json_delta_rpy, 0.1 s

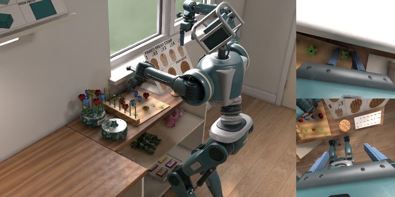R 331 -160 390, 0 0 -100, 0 -100 0, 110. L 635 -3 27, 50 -1 -87, 0 -100 1, 37. Base. Camera -733 1637 1229, 52 -69 -51, -80 -61 1

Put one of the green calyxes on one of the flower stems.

{"left": {"grip": 0.00}}
